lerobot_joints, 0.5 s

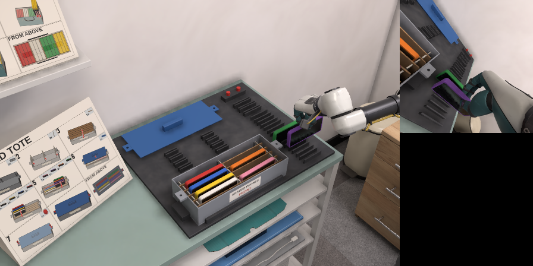R joints -20 53 112 5 -89 73, 308 -543 137, -21 -21 -96, 53 -85 7, 6, tips 15 37 124, 23 59 125, 6 58 125, -10 41 57, -21 38 54. Torso joints 435. Base. Camera 720 555 1106, -5 -74 -67, -100 7 -1
{"j1.pos": -19.5, "j2.pos": 52.5, "j3.pos": 112.1, "j4.pos": 4.7, "j5.pos": -89.2, "j6.pos": 72.8, "grip.pos": 7, "thumb_x.pos": 15.2, "thumb_y.pos": 36.8, "thumb_z.pos": 123.9, "index_x.pos": 22.6, "index_y.pos": 58.5, "index_z.pos": 125.1, "middle_x.pos": 5.8, "middle_y.pos": 57.7, "middle_z.pos": 125.3, "ring_x.pos": -9.6, "ring_y.pos": 40.9, "ring_z.pos": 57.4, "little_x.pos": -20.6, "little_y.pos": 37.8, "little_z.pos": 53.9, "t1.pos": 435.1, "forward.pos": 0.0, "left.pos": 0.0, "turn_left.pos": 0.0}

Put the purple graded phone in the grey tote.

{"j1.pos": 7.2, "j2.pos": 30.9, "j3.pos": 103.9, "j4.pos": -13.0, "j5.pos": -101.4, "j6.pos": 47.4, "grip.pos": 0, "thumb_x.pos": 21.7, "thumb_y.pos": 78.7, "thumb_z.pos": 98.3, "index_x.pos": 19.6, "index_y.pos": 36.4, "index_z.pos": 114.5, "middle_x.pos": 4.7, "middle_y.pos": 36.3, "middle_z.pos": 112.9, "ring_x.pos": -9.8, "ring_y.pos": 41.1, "ring_z.pos": 56.9, "little_x.pos": -20.0, "little_y.pos": 37.7, "little_z.pos": 54.2, "t1.pos": 435.1, "forward.pos": -0.1, "left.pos": -0.1, "turn_left.pos": 0.0}
